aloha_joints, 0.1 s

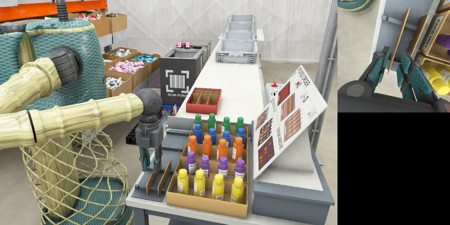R joints 101 98 75 131 -93 -87 -42, 453 -508 95, 0 1 -100, 96 -27 0, 26. Torso joints 570. Base. Camera 522 -1269 631, -1 91 -41, 100 0 -2
[1.756, 1.718, 1.315, 2.291, -1.631, -1.527, -0.725, 0.23, 0.570, 0.000, 0.000, 0.000]

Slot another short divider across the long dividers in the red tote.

[1.753, 1.726, 1.311, 2.285, -1.639, -1.525, -0.736, 0.23, 0.570, 0.000, 0.000, 0.000]
